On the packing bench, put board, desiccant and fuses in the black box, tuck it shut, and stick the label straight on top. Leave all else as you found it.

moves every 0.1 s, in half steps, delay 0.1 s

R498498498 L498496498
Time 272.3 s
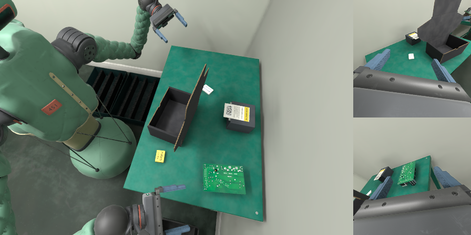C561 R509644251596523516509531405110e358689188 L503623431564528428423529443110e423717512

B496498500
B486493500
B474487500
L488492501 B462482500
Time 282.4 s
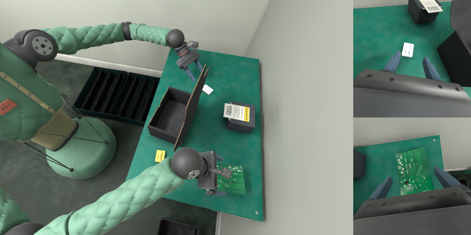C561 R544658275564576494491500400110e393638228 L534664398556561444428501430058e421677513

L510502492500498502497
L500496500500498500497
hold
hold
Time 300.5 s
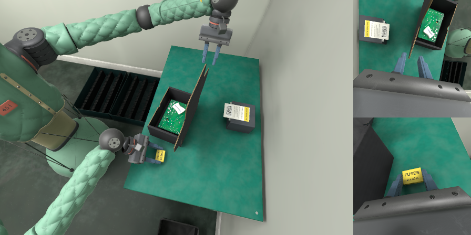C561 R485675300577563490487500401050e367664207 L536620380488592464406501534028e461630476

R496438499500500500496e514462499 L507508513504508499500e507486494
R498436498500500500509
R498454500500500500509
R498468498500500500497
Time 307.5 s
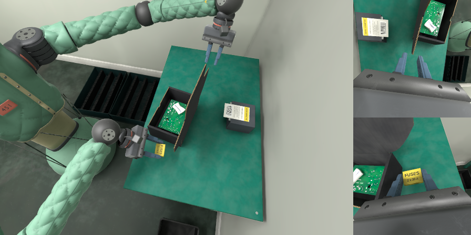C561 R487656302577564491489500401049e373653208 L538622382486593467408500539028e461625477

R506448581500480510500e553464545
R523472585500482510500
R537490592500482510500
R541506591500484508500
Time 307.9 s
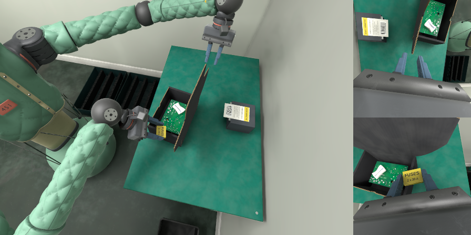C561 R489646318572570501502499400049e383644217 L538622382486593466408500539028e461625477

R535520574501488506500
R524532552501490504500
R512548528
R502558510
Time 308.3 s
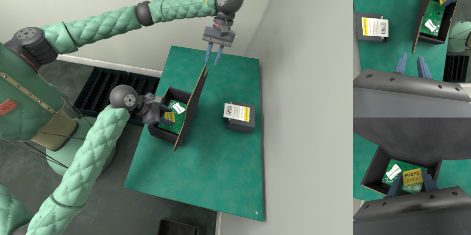C561 R497651334567574507511500401049e393645229 L538622382486593466408500539028e461625477

R498554500
R498538498
R498524500
R498512500500500500511
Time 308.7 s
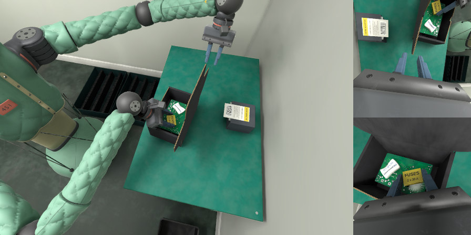C561 R497663335567574508512500401049e392653229 L538622382486593467408500539028e461625477

hold
R498500498
hold
hold
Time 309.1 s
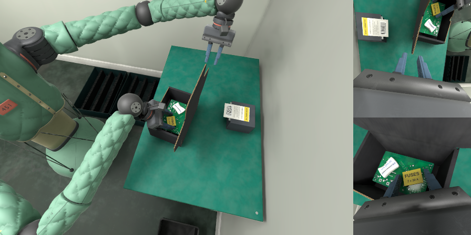C561 R498664335567574508512500401060e392653230 L538622382486593466408500539028e461625477

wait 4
R498496498
hold
hold
hold
R496480499
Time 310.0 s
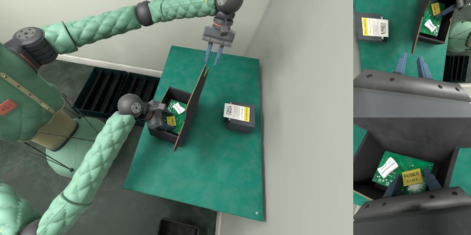C561 R498664335567574508512500401060e392653229 L538622382486593466408500539028e461625477

R496462499
R498440498500498500500
R497424497500496502500e512458506
R495424489499490504500
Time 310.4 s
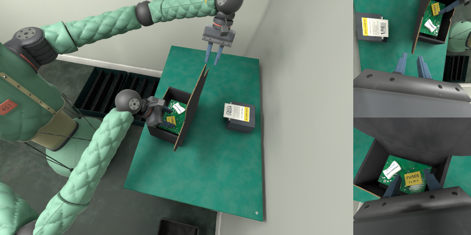C561 R497655335567574509513500401060e393649229 L538622382486593466408500539028e461625477

R494434481495482505494
R493444471494474508500
R494448462494468510490
R492446455494466510500
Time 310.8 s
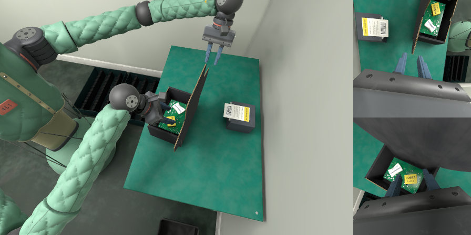C561 R497642330561578515528497404050e392640227 L538622382486593466408500539028e461625477

R489436453492466510496
R489430449492466510500
R488422447492464510496
R488424445492464510500
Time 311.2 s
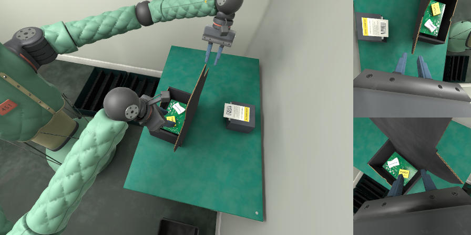C561 R495629320550583525551495414042e388632221 L538622382486593466408500539028e461625477

R489426443492466510496
R494444444492466510500
R498462445492466510496
R504486444492466510500
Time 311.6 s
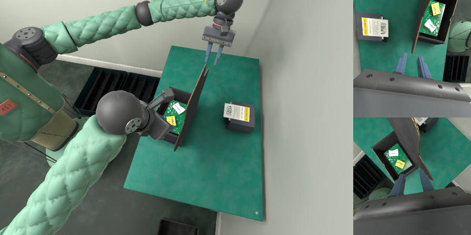C561 R494616308536588532572495431034e386623219 L538622382486593466408500539028e461625477

R510504442492466510496
R514522446492466510500
R515530449492468508500
R512526460494476508500
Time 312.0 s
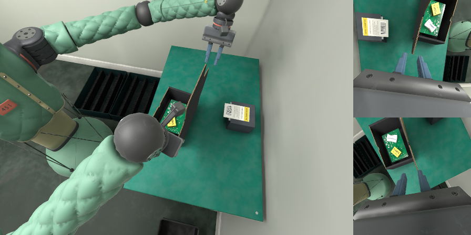C561 R497619296521592534588498452030e387622220 L538622382486593467408500539028e461625477

R506516472497484505500
R501506485498492502500
hold
hold
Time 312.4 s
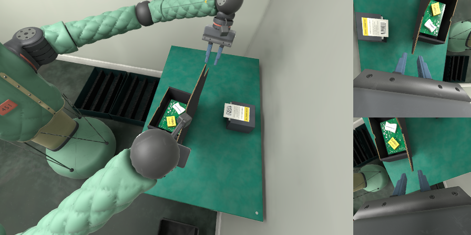C561 R498622291514593533592500461030e388623221 L538622382486593466408500539028e460625477

R498498498
hold
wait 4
R498504502 L495502497
R499510504500498498500 L495510495
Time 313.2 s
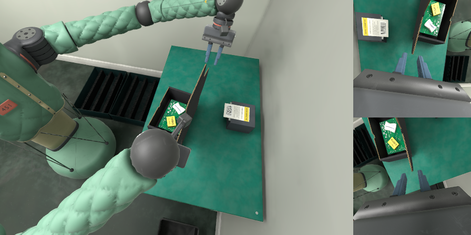C561 R499622291514593533592500461030e388623221 L538622382486593466408500539028e460626477

R500522508 L492520492500502498500
R500528510 L490528490
R501534514498500498500 L489534488500502498500
R503532512497498497470 L491532488500502498472
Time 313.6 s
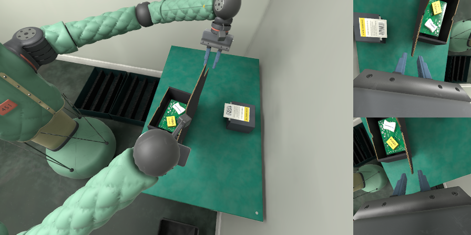C561 R499627293515593533592499462030e388625221 L537627381487593467408501540028e460628478

R500522508 L492522490
R499512504 L492510494
R497504503 L495502495
hold
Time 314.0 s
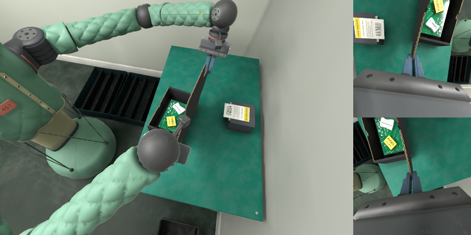C561 R500633295516593532593497462002e388628221 L536633379487593466409502540002e459630479

R498502502
L495500497
R495502505500506500500 L491500498500494500500
R489502507500514500500 L487500499500486500500
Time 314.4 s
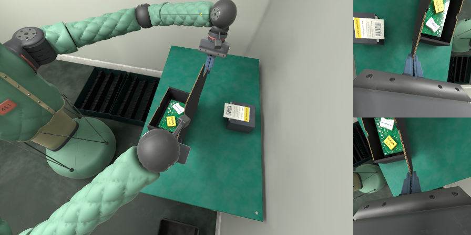C561 R500633295516593532592497462002e388628221 L535633379488593466408502540001e459630479

R484504512502524500500 L480500501500476500500
R481504515502532500500 L474500502500468500500
R477504517502536500500 L471500500500464500500
R478504519502538500500 L471502500500462500500
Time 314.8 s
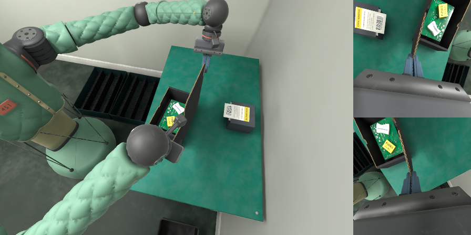C561 R496633297523593528581497442002e385628217 L531633380496593464402503518001e455631486

R478504521502538500500 L471502498500462500500
R481504523502538498500 L469502497498464500500
R481504525502538498500 L468502495498462500500
R481504525502538498500 L468502493498462500500
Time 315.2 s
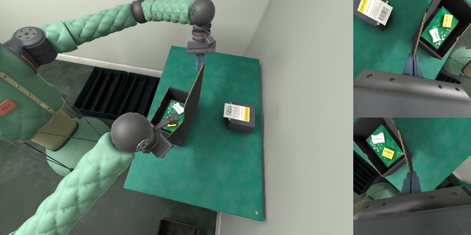C561 R492633301532593520561496421002e383627215 L525633380507592463401504489001e451631493

R483504526502536498500e513508511 L469502491498464500500
R485504526502536498500 L469502491498464500500
R486504528502536498500 L469502489498462500500
R486506528502538498500 L469502489498462498500
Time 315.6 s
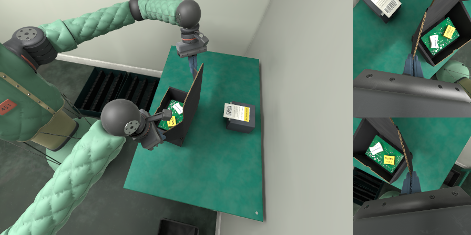C561 R489634306538592512540495408002e383627216 L520634379518592464406504465001e448631497

R488506529501536496500 L470502486498464498500
R490506529501536496500 L470502486498464498500
R492506528501536496500 L472502484496464499500e502498500
R494506528503536495500 L473502481496464499500
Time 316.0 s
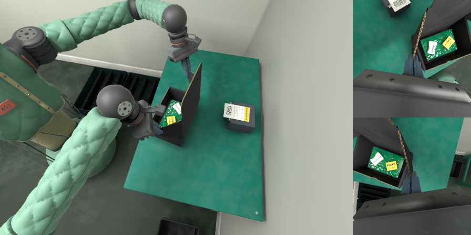C561 R487634311544590501513495401002e386625218 L515634377529590468420505440001e446631499

R494506528503536495500 L473502481496464499500
R498504529503536497500 L475502479496464501500
R500504529503536495500 L477502479496464501500
R500506527503536495500 L479502478496466499500
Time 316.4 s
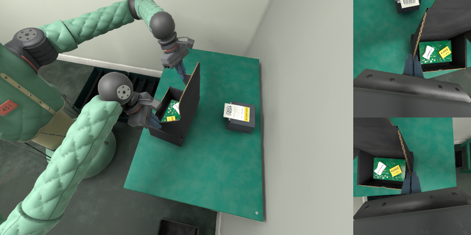C561 R486635317546588490485497401002e390624224 L510635373539588473439503420001e447630499

R500508527502536491500 L479504478493466497500
R500510527502534489500 L479506480490466494500
R497514523500528484500 L478512483490472490500
R493520522497522478500 L478518486488478484500
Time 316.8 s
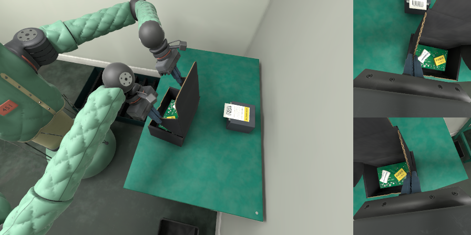C561 R486637323550584477458501409002e396623231 L506637369551584479464499407001e449631496

R487528515492514473500 L478524495486486476500
R484532510489506470500 L480528502488496472500
R483536506487500468500 L481534506487500468500
R482536504485496469500e491492486 L483534508489504468500e462518541
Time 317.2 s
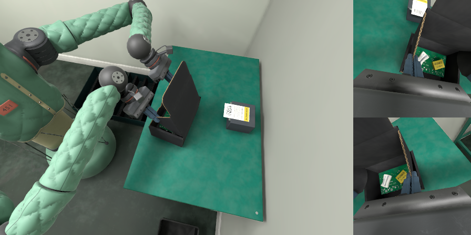C561 R484643326564570469452504412002e396625231 L503643369567570475470496405001e445634501

R484536502483494471500e490464490 L487534507491506469500e461514544
R484534500483494471500e492472490 L488532509493506469500
R487528499487496478500e497488497 L489526507495506477500
R489518498491496486500e501488504 L493516504496504484500
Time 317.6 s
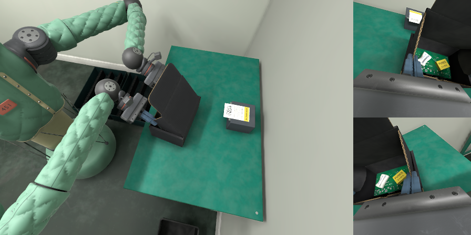C561 R481650326579550464457504410002e393620228 L501650371581549468465496406001e437637510

R494508499e503494505 L494506501
R496502499498500498500e503500503
hold
hold
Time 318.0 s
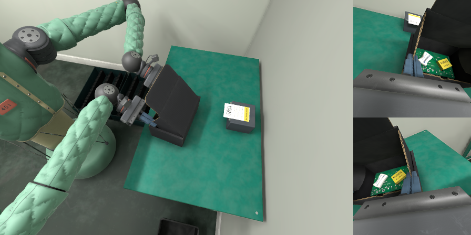C561 R481652326582545464458503409002e393617228 L500652371583544467464497407001e434639513

R496498501 L496496499502502502512
hold
hold
L496496499500500502500
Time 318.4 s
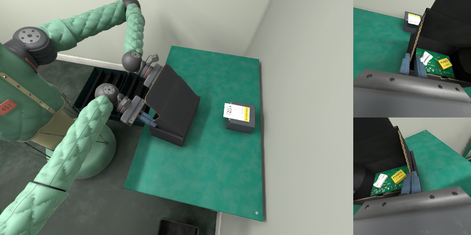C561 R481652326582545464458503409002e393617228 L500652371583544466464497407013e434639513

L494494499
L482488504
L469476509500500502500
L457456510502502508500
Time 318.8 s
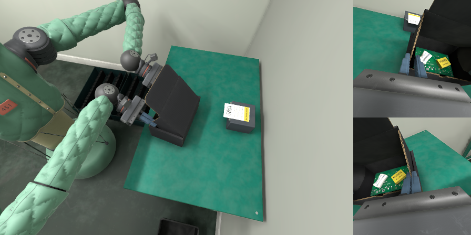C561 R481652326582545463458503409002e393617228 L497650372582546466464497407013e433638514

L448436506501506514494
L448420497501510520500
L455414490501514524500
Re503506503 L465408481502514526500e524470478
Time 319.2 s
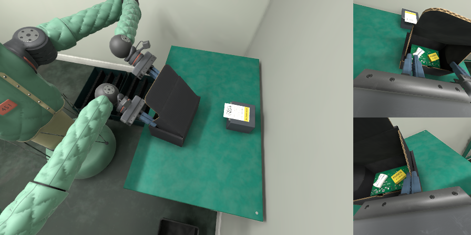C561 R481652326582545463458503409002e393617228 L488637372575555462459493409005e432634515

L478406476501512524495
L486400473499512525500
L491408471499512525500
L505426460499514523500
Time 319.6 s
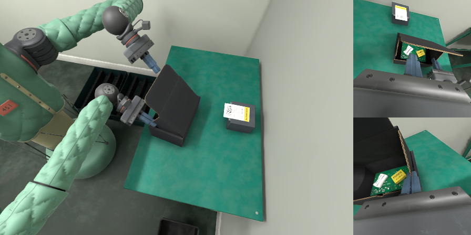C561 R481652326582545463458503409002e393617228 L484618368560567456453485413000e439627509

L519454449498512519500
L526486445497510515500
L522512450496510511500
L496538474495508503500
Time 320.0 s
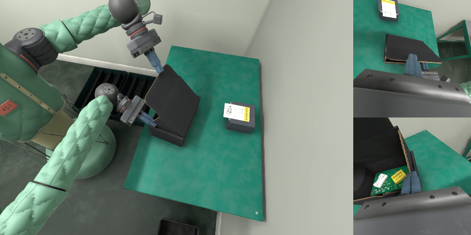C561 R481652326582545463458503409002e393617228 L489612356545574450447477418000e450626495

L472554496493506497500
L466562506490506494500e465526545
L476570501490508492500e463526545
L491574496490508492500
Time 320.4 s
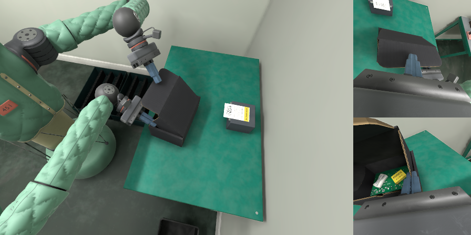C561 R481652326582544463458503409002e393617228 L485622356545570444443474422000e445629501

L505580493492510494500
L514576491492510494500
L522572487492508494500
L529554485492506494500
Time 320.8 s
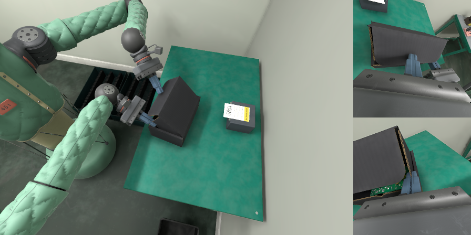C561 R481652326582544463458503409002e393616228 L487640354544563436436472428000e439636508

L532534487495506495500
L515508495498508502500
L493484504500508508500
L474456514500512516500
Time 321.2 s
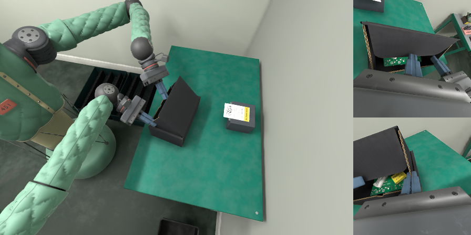C561 R481652326582545463458503409002e393616228 L491644353541561432433470432000e439638508

L469434515499518523500
L479422505497524525500
L496420491495526524510e527492473
L514428480495526522508e538496459
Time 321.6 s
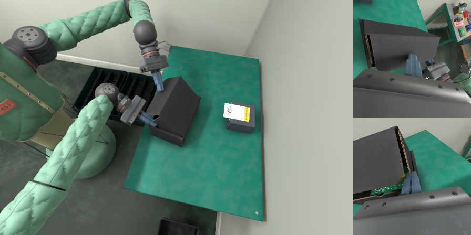C561 R481652326581545463458502409002e393616228 L487631355521565427430458442000e438635509

L529440473495526522529e548502442
L550464466493528522500
R498498498502500500500 L563486463493526522540
L567506462495524522521
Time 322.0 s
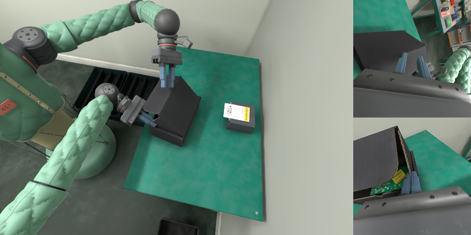C561 R481652326582545463458502409002e393616228 L497621348492562422428442461046e450636494

L563522463496522519514
L556546467495518515500
L551566472495516513512
L548574475497514513500
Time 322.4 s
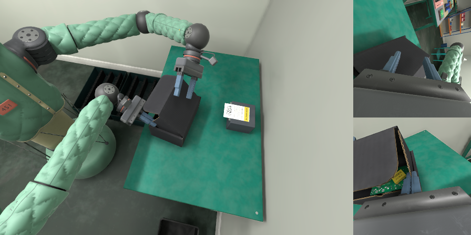C561 R481652326582545463458502409002e393616228 L509629342475558423431433472070e457641483

L542572476496514511508
L534572478498512509500
L521564485497510507500
L503546495499506504500
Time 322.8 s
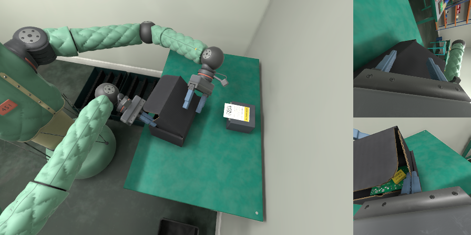C561 R481652326582545463458502409002e393616228 L518646337461553425435426482080e461651471

L490530502
L489510505
hold
hold
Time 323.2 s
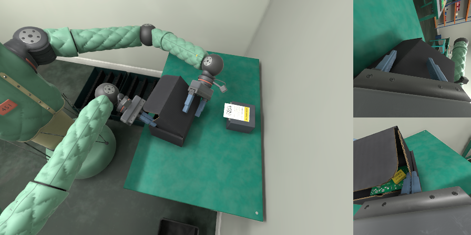C561 R481652326582545463458502409002e393616228 L517651337460553425435426482080e461653472

R498498498502500500510
R496498499
hold
hold
R496494501
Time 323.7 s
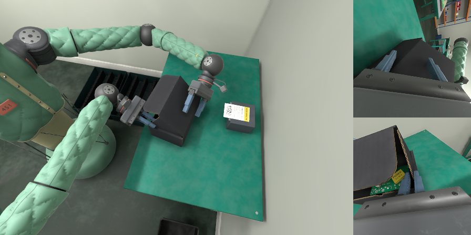C561 R481652326582545464458503409012e393617228 L517651337460553425435426482080e461653472

R483488508e504480509
R469478517500500500497e503450514 L496496499
R452464533498494502500e504452516 L494496499500502500500
R443454548499486506493e501464512 L492498500
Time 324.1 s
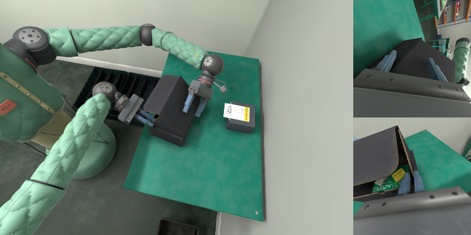C561 R477650328582545464458503409007e393608230 L517651337460553425435426482080e461653472

R450444559500478508500
R465438561500472510500
R491428559500472510500
R518422551500476510500 L496496499
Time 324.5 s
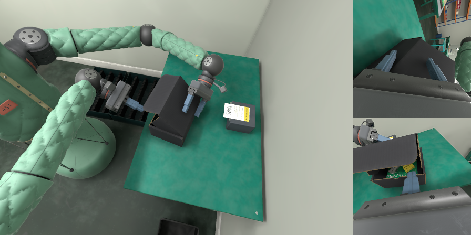C561 R468638341584550478474500403000e393600232 L517651337459553426435426483080e461653472

R536436541501480506500e505478515
R544458533501482504500
R547488526500488502500
R546516520500492500500 L496496499
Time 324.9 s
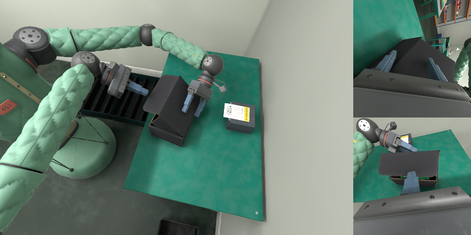C561 R475627349583554489487499401000e393596234 L517651337459553426435426483080e461653472

R537538518
R528550516 L496496499498500498500
R521554510 L496496499497500497500
R520556499e514544507 L494498501499502496500
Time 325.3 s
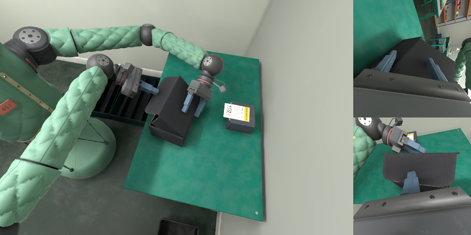C561 R484635353584554491490499400000e397601239 L516651337459553426435426483080e461653472

R517556492e508540500 L494498501498504492500
R512554489e505540497 L492498502495504485500
R503548493e506538499 L490500502493508477500
R495538497e507534503 L488500503492510473500
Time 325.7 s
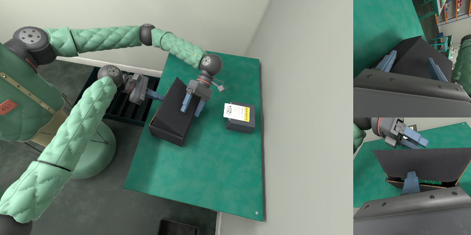C561 R488648352584554492491499400000e399610239 L515651338462554425428431487080e459654474

R490524500e504522501 L490502502492510473500
R488512503 L491504504492510475500
R484502502 L491506504495510477500
R478494503 L490510502494512475500
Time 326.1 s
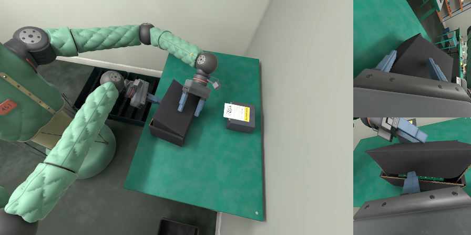C561 R486653353584554492490499400000e400612239 L514652339467556425416446497080e458654476

R471488500 L488510503493514471500e498504502
R467484497 L489512505495516468500
R459478491 L491510504494516466500
R460474485 L492512500495516468500
